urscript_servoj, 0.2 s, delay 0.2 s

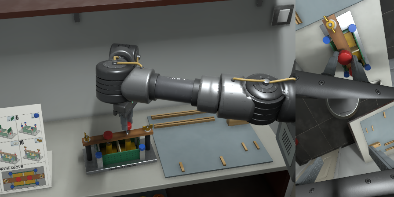R joints 154 6 -125 119 -35 44 -154, 381 -62 450, 0 0 -100, 0 100 0, 110. L joints 101 83 -114 93 -77 0 167, 376 625 159, 0 1 -100, -92 39 0, 31. Torso joints 850. Base. Camera -712 527 1066, 81 2 -59, 1 -100 -1
servoj([2.6926, 0.1008, -2.1748, 2.0790, -0.6076, 0.7750, -2.6915]) # right
rq_move(0) # right
servoj([1.7601, 1.4435, -1.9851, 1.6277, -1.3429, 0.0051, 2.9233]) # left
rq_move(184) # left
set_torso([0.850])
set_base([0.000, 0.000, 0.0000])

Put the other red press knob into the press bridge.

servoj([1.6990, 1.4296, -2.0043, 1.6089, -1.2636, 0.0003, 2.9189]) # left
rq_move(206) # left
